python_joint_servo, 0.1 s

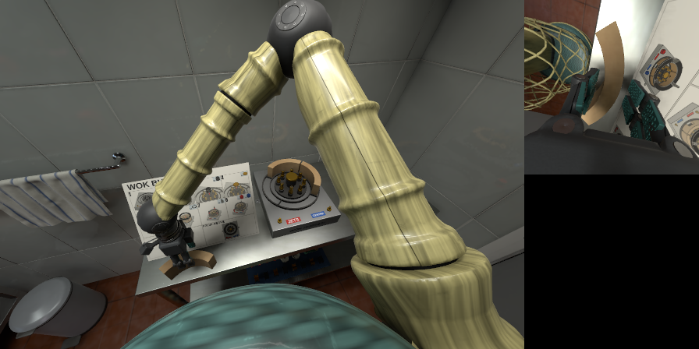R joints 122 -5 59 123 -74 -46 17, 410 201 80, 0 0 -100, 100 10 0, 51. Torso joints 676. Base. Camera 131 -13 679, 72 -11 -69, -16 -99 0
arm.servo_j([2.137, -0.095, 1.034, 2.139, -1.298, -0.810, 0.297])
arm.gripper.move(0.051)
torso.move(0.676)
base.move(0.000, 0.000, 0.000)

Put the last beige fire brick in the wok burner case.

arm.servo_j([2.124, -0.112, 1.011, 2.137, -1.327, -0.788, 0.317])
